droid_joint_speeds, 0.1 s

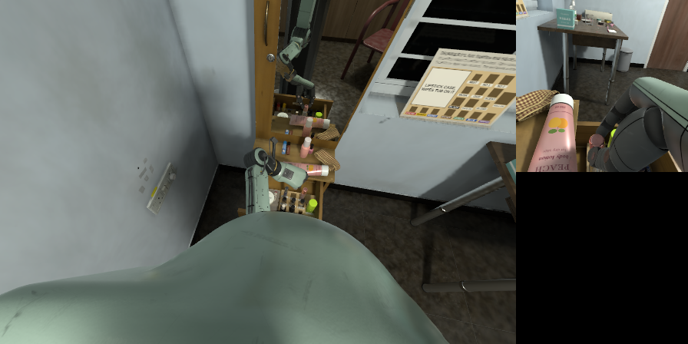R joints -17 8 93 -51 -101 122, 579 -44 210, 43 -22 -88, -30 -95 9, 7, tips 19 38 148, 21 74 150, 8 54 76, -13 52 67. Torso joints 591. Base. Camera 96 17 1005, 50 13 -86, 25 -97 0

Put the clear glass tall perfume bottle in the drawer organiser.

[-0.03, -0.12, -0.43, 0.02, 0.37, 0.83, 1.00, 0.000, 0.000, 0.000, 0.000, 0.000, 0.000, 0.000, 0.000, 0.000, 0.000, 0.000, 0.000, 0.000, 0.000, 0.000, 0.00]
